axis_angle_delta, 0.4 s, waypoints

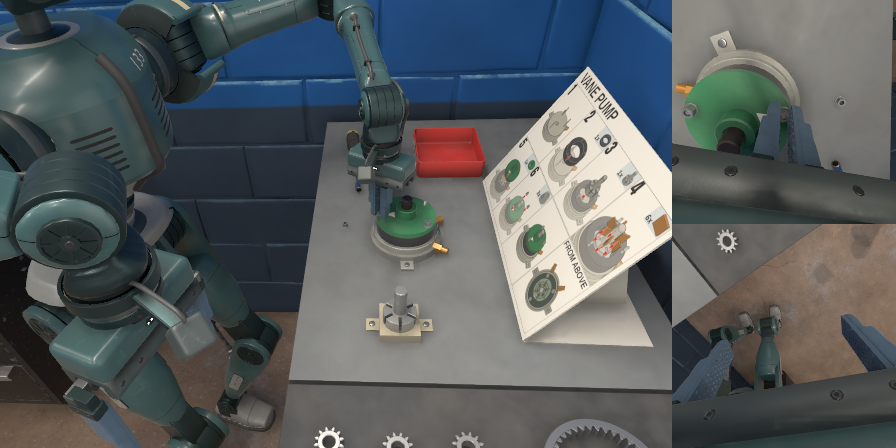R 385 -287 245, 0 0 -100, 0 -100 0, 110. L 438 210 77, 0 -1 -100, -98 22 0, 9. Base. Camera 639 -439 636, -31 69 -66, 93 37 -6

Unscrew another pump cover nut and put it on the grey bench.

right position: 0.0 0.0 0.0
left position: 0.1 0.2 0.0; rotation: 0.00 -0.01 1.00 28.7; gripper: 0.0
